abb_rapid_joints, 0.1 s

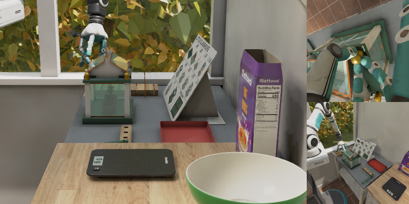R joints -44 46 107 -24 50 44, 418 241 182, -2 -44 -90, 94 29 -16, 13, tips 0 -16 147, 100 -33 140, 7 11 145, -8 13 146, -94 -31 143. Torso joints 912. Base. Camera 809 -1714 594, -7 96 -28, 100 8 1
MoveAbsJ [-44.0,45.5,106.7,-23.6,49.6,43.8], vmax, fine, tool0;
g_MoveTo 13.1;
Set_thumb [0.0,-15.6,146.6];
Set_index [100.5,-32.9,139.5];
Set_middle [7.0,11.0,145.2];
Set_ring [-8.0,12.6,146.5];
Set_little [-94.1,-30.6,142.9];
Set_torso [912.4];
Set_base [0.0,0.0,0.0];

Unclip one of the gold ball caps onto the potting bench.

MoveAbsJ [-43.9,44.0,108.8,-24.4,46.9,45.1], vmax, fine, tool0;
g_MoveTo 0.0;
Set_thumb [0.0,-6.8,141.6];
Set_index [100.3,-32.8,140.0];
Set_middle [4.7,5.8,142.1];
Set_ring [-4.2,6.4,142.3];
Set_little [-90.9,-29.1,144.8];
